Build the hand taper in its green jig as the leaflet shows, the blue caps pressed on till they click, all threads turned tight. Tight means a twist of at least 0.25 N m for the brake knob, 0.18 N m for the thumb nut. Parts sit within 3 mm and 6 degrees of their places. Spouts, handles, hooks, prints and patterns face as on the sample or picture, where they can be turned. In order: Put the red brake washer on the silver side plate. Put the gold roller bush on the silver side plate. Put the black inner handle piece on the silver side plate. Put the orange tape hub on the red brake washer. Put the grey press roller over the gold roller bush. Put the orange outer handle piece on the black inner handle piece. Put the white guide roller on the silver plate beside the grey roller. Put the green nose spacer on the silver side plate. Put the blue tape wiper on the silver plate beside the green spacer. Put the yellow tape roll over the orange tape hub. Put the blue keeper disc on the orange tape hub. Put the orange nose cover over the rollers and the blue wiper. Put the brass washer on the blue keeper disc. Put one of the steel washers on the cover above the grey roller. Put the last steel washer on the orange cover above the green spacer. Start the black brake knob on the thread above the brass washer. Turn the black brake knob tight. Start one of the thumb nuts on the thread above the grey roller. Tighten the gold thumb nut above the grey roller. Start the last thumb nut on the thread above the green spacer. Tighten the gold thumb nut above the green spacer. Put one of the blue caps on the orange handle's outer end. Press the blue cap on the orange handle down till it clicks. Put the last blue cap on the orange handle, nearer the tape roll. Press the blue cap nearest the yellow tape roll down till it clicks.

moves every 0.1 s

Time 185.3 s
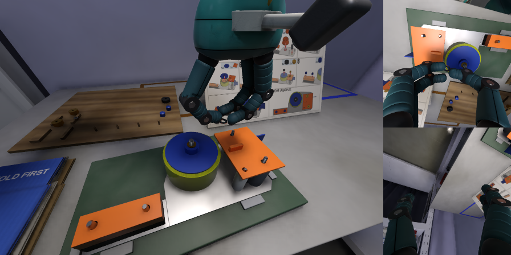C540 R581496251526594523433500574126t500425646i512574647m488574647e619441185 L514531289500600499405500467003t500511630i512490631m488492630e441476318 E528540

L552498482500517500500
L544505485500515500500
L527517491500509499500
L510527496500503499500
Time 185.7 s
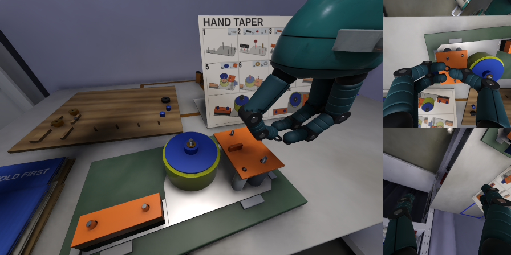C540 R581496251525594523433500574126t500425646i512574647m488574647e618441185 L529534284499600500401499484003t500511630i512490631m488492630e461477314 E528540

L501525499
L499517500
L500508500
L500503500
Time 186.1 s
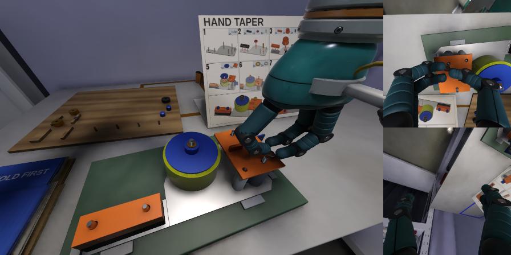C540 R581496251525594523433500574126t500425646i512574647m488574647e619441185 L529541283500600500401500485003t500511630i512490631m488492630e461482313 E528540

hold
hold
L498503500
L497505500
hold
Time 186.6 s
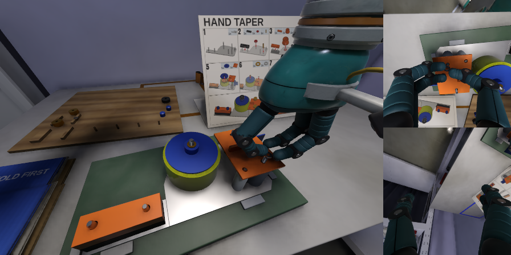C540 R581496251525594523433500574126t500425646i512574647m488574647e619441185 L529543283500600499401500485003t500511630i512490631m488492630e460482313 E528540

L499501500501500499500
L500500500
L500500500500500500500
hold
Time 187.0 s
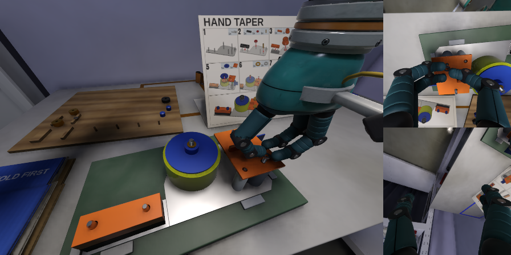C540 R581496251525594523433500574126t500425646i512574647m488574647e619441185 L528543283501600500401501485003t500511630i512490631m488492630e460482314 E528540

L501500500
hold
L501502500
L500504500
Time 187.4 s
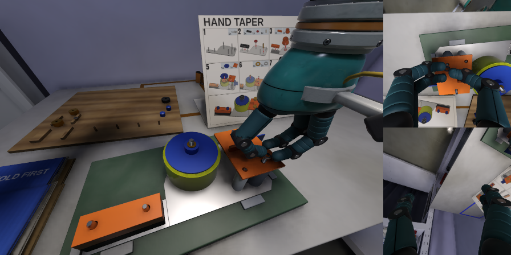C540 R581496251525594523433500574126t500425646i512574647m488574647e619441185 L529543283500600500401500485003t500511630i512490631m488492630e460483313 E528540

L500505500
L500505500
L500505500m500501500
L500505500
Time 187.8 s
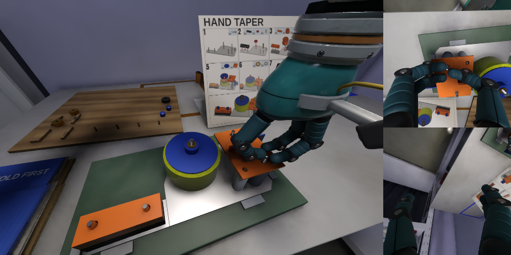C540 R581496251525594523433500574126t500425646i512574647m488574647e619441185 L529545283500600500401500485001t500510629i512491630m488492630e460483313 E528540

hold
hold
hold
hold
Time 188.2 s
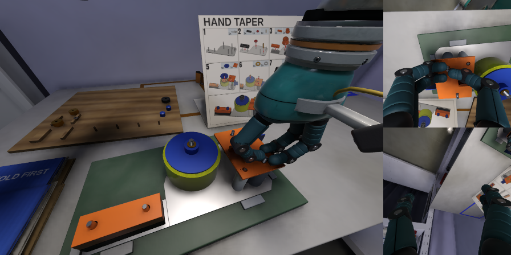C540 R581496251525594523433500574126t500425646i512574647m488574647e619441185 L529546283500600500401500485001t500510629i512491630m488493630e460484313 E528540

hold
hold
hold
hold
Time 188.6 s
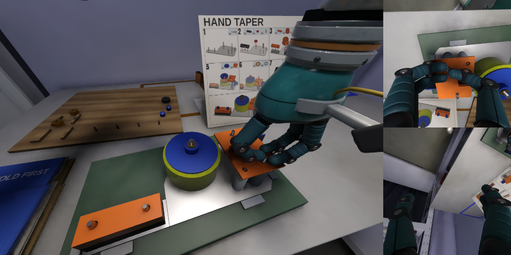C540 R581496251525594523433500574126t500425646i512574647m488574647e619441185 L529546283500600500401500485001t500510629i512492630m488493630e460484313 E528540

hold
L499500499
L499500498
L499500497
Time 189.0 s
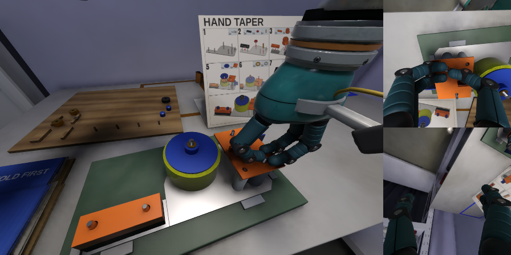C540 R581496251525594523433500574126t500425646i512574647m488574647e619441185 L529546283500600500401500485001t500510629i512492630m488493630e460484313 E528540

L499500497
L499500498
L499500498
L499498498
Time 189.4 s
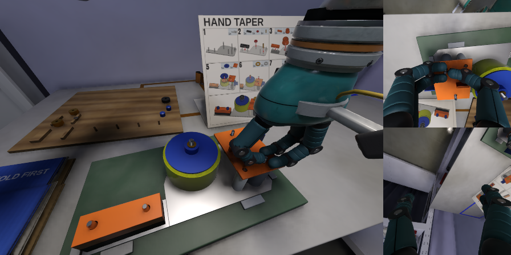C540 R581496251525594523433500574126t500425646i512574647m488574647e619441185 L528546282500600500401500485001t500510629i512492630m488493630e460484313 E528540

L499496499
L500493499
L500490499
L500489499
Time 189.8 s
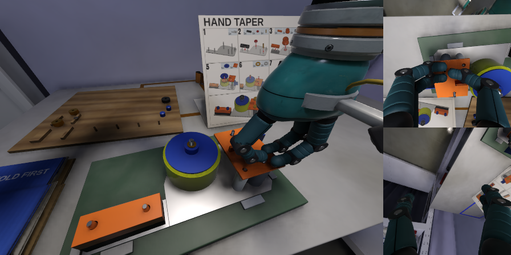C540 R581496251525594523433500574126t500425646i512574647m488574647e619441185 L528543281500600500401500485001t500510629i512492630m488493630e460483313 E528540

L500491500
L500495500
L500498500
hold
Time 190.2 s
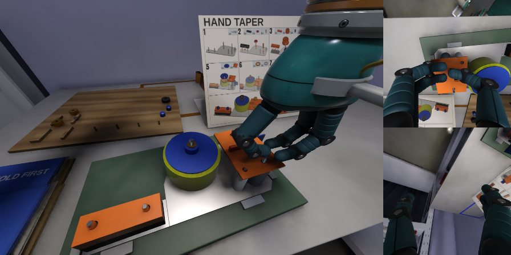C540 R581496251525594523433500574126t500425646i512574647m488574647e619441185 L528540281500600500401500485001t500510629i512492630m488493630e460481314 E528540

hold
L500495500
L500490500500499500500t500501500i500499500m500498500
L501489501500490500500t500503500i500497500m500496500
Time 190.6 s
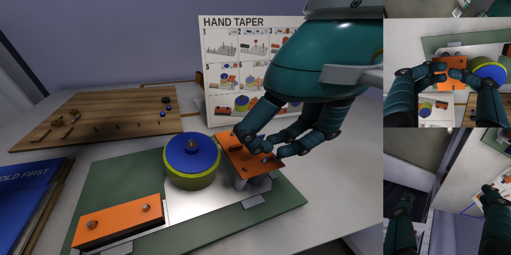C540 R581496251525594523433500574126t500425646i512574647m488574647e619441185 L528538281500600500402500482001t500511629i512491630m488492630e460480314 E528540

L503491502500478500500t500504500i500495500m500494500
L504494503500465501500
L506498503500455501500
L507500502500450500500
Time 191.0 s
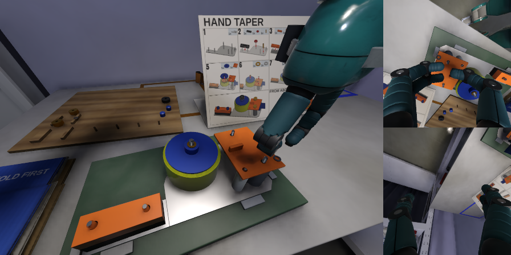C540 R581496251525594523433500574126t500425646i512574647m488574647e619441185 L530536282500600500426500433010t500514629i512487630m488487630e462480313 E528540

L506500503500448500500
L506500504500449500500
L506501503500452500500
L505507502500462500500e503511496
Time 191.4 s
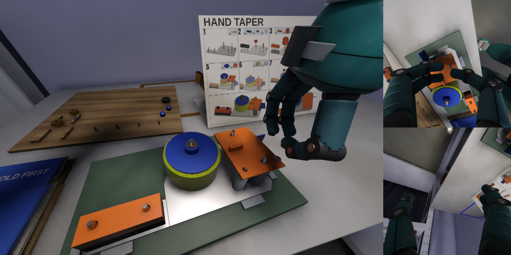C540 R581496251525594523433500574126t500425646i512574647m488574647e619441185 L533536284500600500490500401010t500514629i512487630m488487630e463482312 E528540

L503512501500475500500
L501514501500487500500
L500512500
L500507500
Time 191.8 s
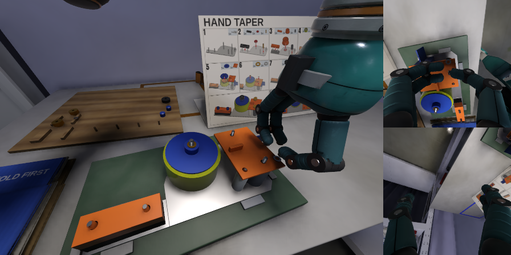C540 R581496251525594523433500574126t500425646i512574647m488574647e619441185 L533542284500600500507500400010t500514629i512487630m488487630e463486311 E528540

hold
hold
hold
L501501499500496500500
L501502498500492500500
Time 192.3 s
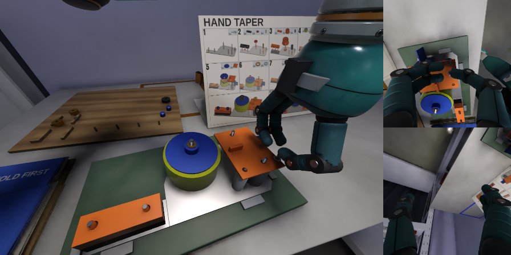C540 R581496251525594523433500574126t500425646i512574647m488574647e619441185 L533542284500600500509500400010t500514629i512487630m488487630e463487311 E528540

L501505497500491500500
L501507497500492500500
L501509499500495500500
L501508500500498500500
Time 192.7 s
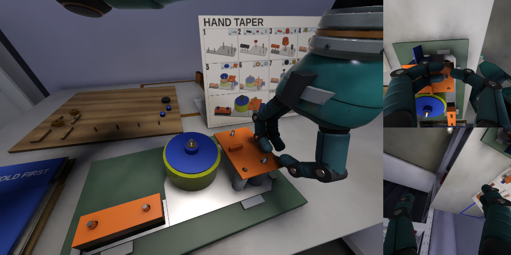C540 R581496251525594523433500574126t500425646i512574647m488574647e619441185 L534545283500600500520500402010t500514629i512487630m488487630e464489310 E528540

L500506500
L500504500
hold
hold
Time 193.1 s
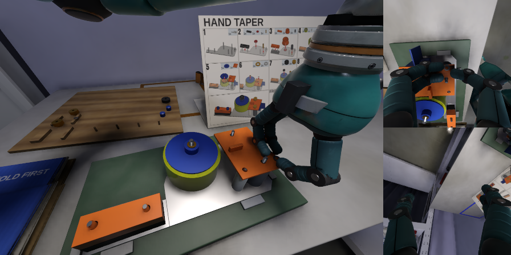C540 R581496251525594523433500574126t500425646i512574647m488574647e619441185 L534547283500600500520500402010t500514629i512487630m488487630e464490310 E528540

hold
L500501500
hold
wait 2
L499500500
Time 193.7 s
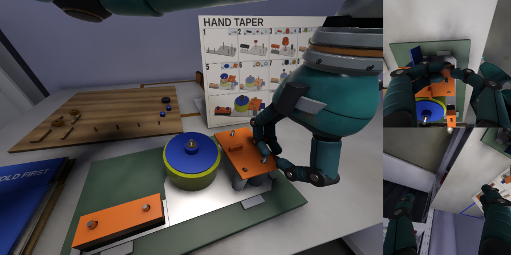C540 R581496251525594523433500574126t500425646i512574647m488574647e619441185 L534547283500600500520500402010t500514629i512487630m488487630e464490310 E528540

hold
hold
L500501500
hold
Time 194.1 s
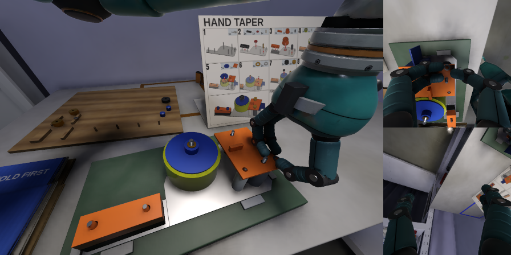C540 R581496251525594523433500574126t500425646i512574647m488574647e619441185 L533547283500600500520500402010t500514629i512487630m488487630e464490310 E528540

hold
Lm500500501
hold
Lm500499501
L500501499
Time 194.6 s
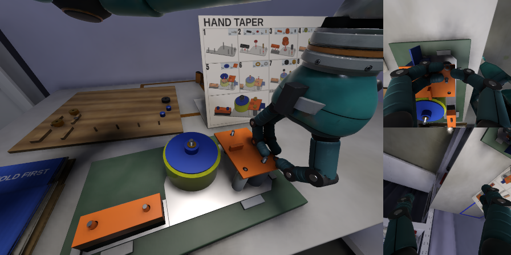C540 R581496251525594523433500574126t500425646i512574647m488574647e619441185 L533547283500600500520500402010t500514629i512487630m488487630e464490310 E528540

Lm500499501
hold
hold
hold
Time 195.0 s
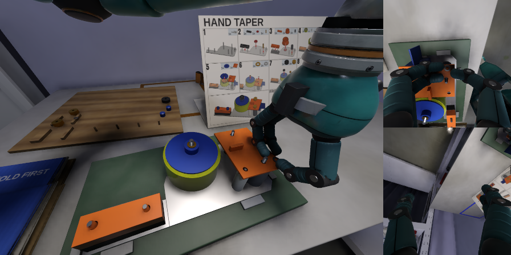C540 R581496251525594523433500574126t500425646i512574647m488574647e619441185 L533547283500600500520500402010t500514629i512487630m488487630e464490310 E528540

hold
L500501500499500503500m500499502
L500500499499500505500
hold
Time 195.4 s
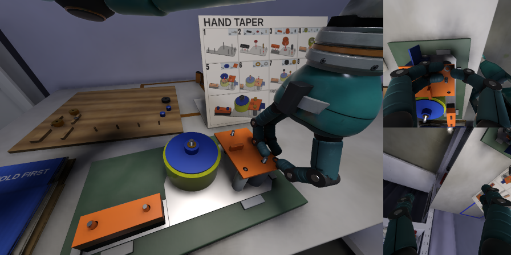C540 R581496251525594523433500574126t500425646i512574647m488574647e619441185 L533547283496600499520500402010t500514629i512487630m488486631e466490310 E528540

L499501500
L499502500
hold
L500502500
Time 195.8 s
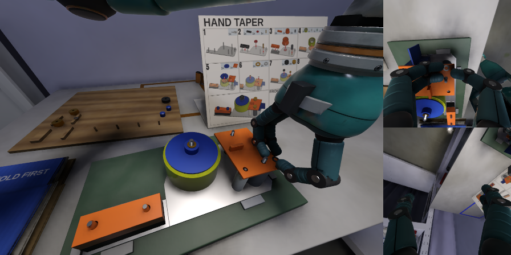C540 R581496251525594523433500574126t500425646i512574647m488574647e619441185 L533547283496600499520500402010t500514629i512487630m488487631e466489309 E528540

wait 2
L499502500
L499502501
Lm500499501
L499502501
Lt500500501
hold
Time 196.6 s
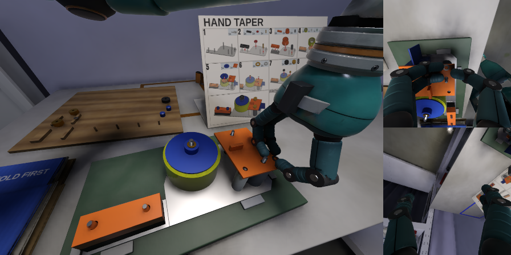C540 R581496251525594523433500574126t500425646i512574647m488574647e619441185 L533547283496600499520500402010t500514629i512487630m488487630e466489310 E528540

hold
Lt500501501
Lt500495500i500505500m500504500
Lm500505500
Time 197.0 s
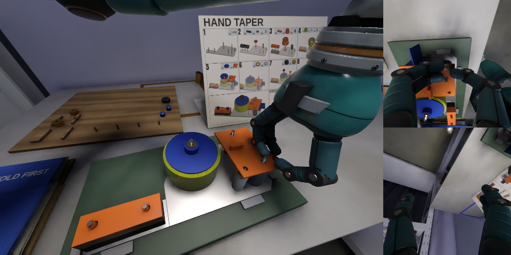C540 R581496251525594523433500574126t500425646i512574647m488574647e619441185 L533547283496600499520500402006t500512629i512489630m488489630e466489310 E528540

L500502500
Lt500501500i500500499m500504501
Li500500499m500504501
Lt500500499i500502499m500499500
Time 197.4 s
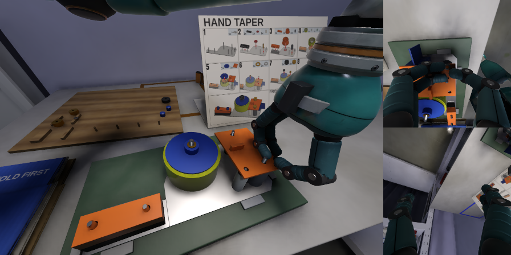C540 R581496251525594523433500574126t500425646i512574647m488574647e619441185 L533547283496600499520500402003t500512629i512489630m488493630e466489310 E528540

L500501499m500499500
L500500499
L500498499
L500494500500500498500
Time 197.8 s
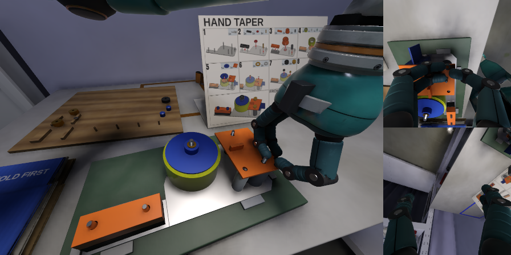C540 R581496251525594523433500574126t500425646i512574647m488574647e619441185 L533547283496600499520500402004t500512629i512489631m488491630e466489310 E528540

L499492500501500497500
L499492500501500497500
L500494500500500498500t500499500
hold
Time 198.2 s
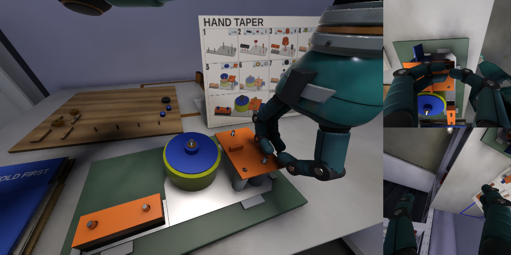C540 R581496251525594523433500574126t500425646i512574647m488574647e619441185 L533544283500600500520500402004t500512629i512489631m488491630e464488311 E528540

hold
hold
L500495500500501500500
L499491500500504500500
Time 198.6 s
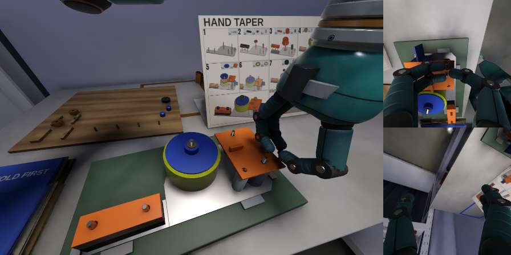C540 R581496251525594523433500574126t500425646i512574647m488574647e619441185 L533542283500600500519500402004t500511629i512489631m488491630e464488311 E528540

L499493500500513500500
L498497500500523500500
L498499501500529500500
L497500501500531500500
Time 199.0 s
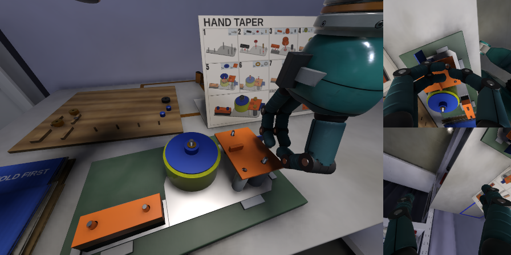C540 R581496251525594523433500574126t500425646i512574647m488574647e619441185 L532541283500600500484500401004t500511629i512489631m488491630e464485312 E528540

L497501501500531500500
L497500501500531499500
L498500500499531499500
L498500500500531500500
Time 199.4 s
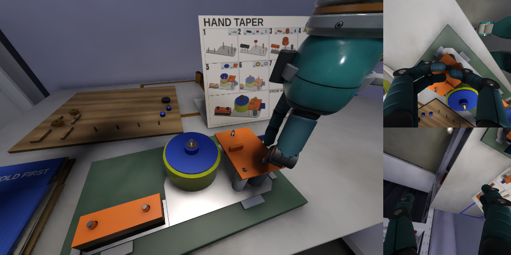C540 R581496251525594523433500574126t500425646i512574647m488574647e619441185 L531541283500600499441500419004t500511629i512489631m488491630e462483313 E528540

L498500501500531500500
L497500501500532500500
L497501501500532500500
L497500501500531500500
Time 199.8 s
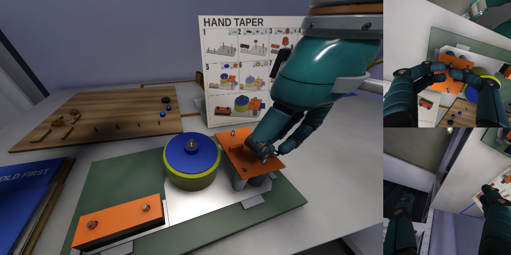C540 R581496251525594523433500574126t500425646i512574647m488574647e619441185 L530541284500600500411500455004t500511629i512489631m488491630e462480313 E528540

L498500500500528500500
L498502500500524500500e498502501
L499505500500516500500
L499506500499507500500
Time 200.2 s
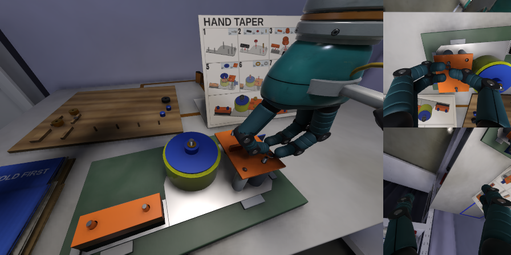C540 R581496251525594523433500574126t500425646i512574647m488574647e619441185 L529542284500600500401500484004t500511629i512489631m488491630e461480314 E528540

L500503500500502500500
hold
L500501500500500500500
hold
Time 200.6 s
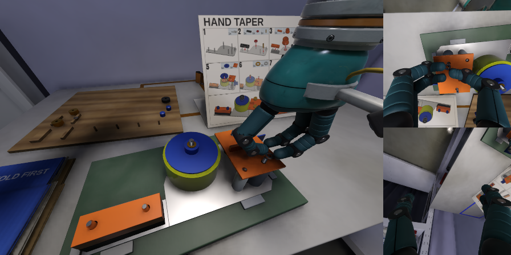C540 R581496251525594523433500574126t500425646i512574647m488574647e619441185 L529543284500600500401500485004t500511629i512489631m488491630e461481314 E528540

hold
L499501500
L498502500
hold
L500501500
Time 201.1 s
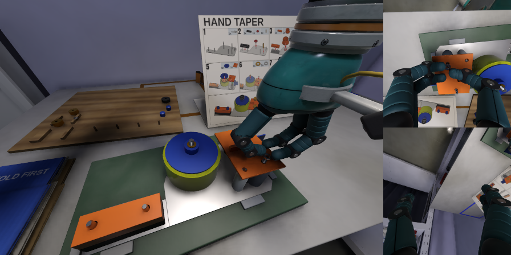C540 R581496251525594523433500574126t500425646i512574647m488574647e619441185 L529543284500600500401500485004t500511629i512489631m488491630e460481314 E528540

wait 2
L500501499
hold
L500502500
L500502500
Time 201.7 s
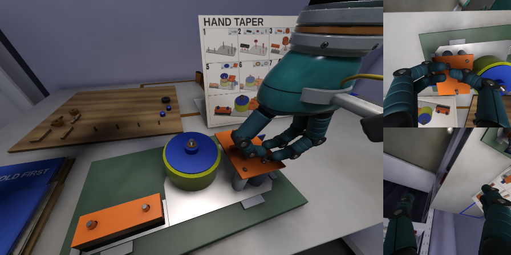C540 R581496251525594523433500574126t500425646i512574647m488574647e619441185 L529544284500600500401500485004t500511629i512489631m488491630e460481314 E528540

L500503500
L500503500
L500504500
L500504500
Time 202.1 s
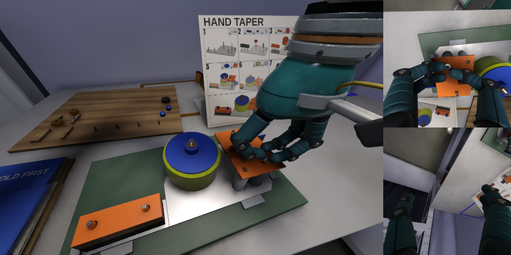C540 R581496251525594523433500574126t500425646i512574647m488574647e619441185 L529545284500600500401500485004t500512629i512489631m488491630e460482313 E528540

L500503500
hold
hold
hold
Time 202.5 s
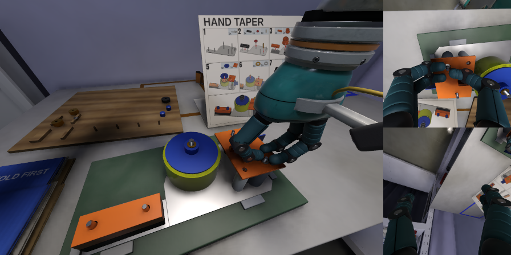C540 R581496251525594523433500574126t500425646i512574647m488574647e619441185 L529546284500600500401500485004t500512629i512489631m488491630e460483313 E528540

Li500501500
Lt500499500i500501500
Lt500502500i500498500m500498500
Lt500503500i500497500m500497500
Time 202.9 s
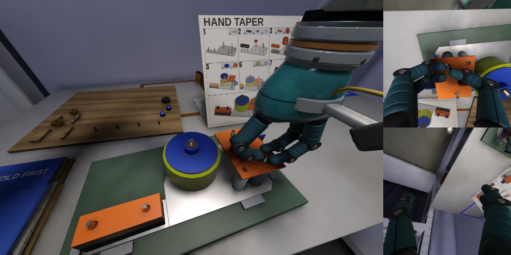C540 R581496251525594523433500574126t500425646i512574647m488574647e619441185 L529546284500600500401500485004t500512630i512489631m488491630e460483313 E528540

Lm500496500
hold
Lm500498500
hold
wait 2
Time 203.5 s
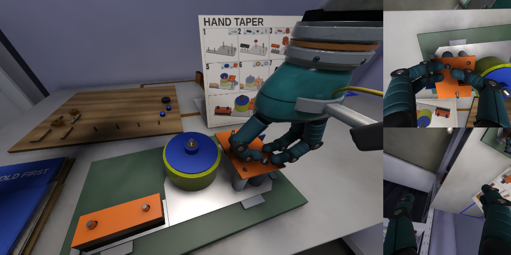C540 R581496251525594523433500574126t500425646i512574647m488574647e619441185 L529546284500600500401500485010t500514629i512486631m488487630e460483313 E528540

L500497500
L500491500
L500483500
L500474500
